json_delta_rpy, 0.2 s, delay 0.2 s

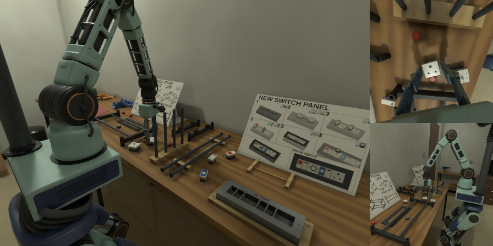R 395 128 40, 0 0 -100, -93 -36 0, 59. Base. Camera -124 -544 445, 71 61 -36, 65 -76 1

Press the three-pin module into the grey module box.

{"arm": {"grip": 0.25}}
